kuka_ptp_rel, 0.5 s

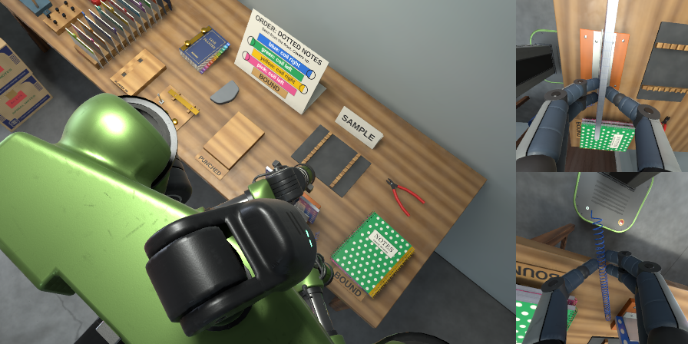R joints -57 -18 95 -29 -95 -57, 235 -61 36, -4 10 -99, -43 90 10, 7, tips 0 -13 144, 12 12 146, -12 12 146. L joints -25 -20 115 -18 -59 -152, 380 114 151, 0 0 -100, 100 -2 0, 4, tips 0 10 144, 12 -11 146, -12 -11 146. Torso joints 826. Base. Camera 33 -53 1336, 26 23 -94, 65 -76 -1

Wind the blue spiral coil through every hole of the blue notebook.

R: PTP_REL {A1 2.07, A2 -3.50, A3 10.25, A4 -1.07, A5 -4.86, A6 -5.19}
R: GRIP(0.0)
R: SET_index({index_x 0.0, index_y 0.9, index_z 0.9})
L: GRIP(0.0)
